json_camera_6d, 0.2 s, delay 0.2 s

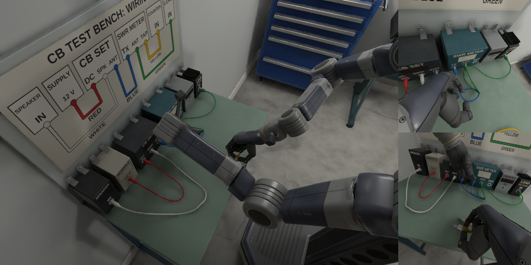R 131 97 808, -24 84 49, -81 -45 37, 1, tips 18 35 106, 19 57 108, 6 45 63, -10 42 56, -22 41 51. L -21 -1 817, 65 16 74, 74 10 -67, 11, tips 17 -28 106, 18 -66 108, 6 -44 74, -10 -40 66, -22 -39 60. Base. Camera 1602, -1 -60 -80
{"right": {"position": [0.131, 0.097, 0.808], "rotation": [-0.528, 0.312, -0.790, -0.814, -0.450, 0.367], "gripper": 0.001, "thumb": [0.018, 0.035, 0.106], "index": [0.019, 0.057, 0.108], "middle": [0.006, 0.045, 0.063], "ring": [-0.010, 0.042, 0.056], "little": [-0.022, 0.041, 0.051]}, "left": {"position": [-0.021, -0.001, 0.817], "rotation": [0.183, -0.982, 0.055, 0.736, 0.100, -0.670], "gripper": 0.011, "thumb": [0.017, -0.028, 0.106], "index": [0.018, -0.066, 0.108], "middle": [0.006, -0.044, 0.074], "ring": [-0.010, -0.040, 0.066], "little": [-0.022, -0.039, 0.060]}, "base": [0.000, 0.000, 0.000]}

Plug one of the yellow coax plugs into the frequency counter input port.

{"right": {"position": [0.112, 0.047, 0.820], "rotation": [-0.731, 0.172, -0.660, -0.623, -0.564, 0.542], "gripper": 0.000, "thumb": [0.021, 0.057, 0.091], "index": [0.024, 0.036, 0.092], "middle": [0.006, 0.045, 0.063], "ring": [-0.010, 0.042, 0.056], "little": [-0.021, 0.042, 0.051]}, "left": {"position": [-0.021, -0.001, 0.817], "rotation": [0.184, -0.981, 0.056, 0.736, 0.100, -0.670], "gripper": 0.011, "thumb": [0.017, -0.028, 0.106], "index": [0.018, -0.066, 0.108], "middle": [0.006, -0.044, 0.074], "ring": [-0.010, -0.040, 0.065], "little": [-0.021, -0.039, 0.060]}, "base": [0.000, 0.000, 0.000]}
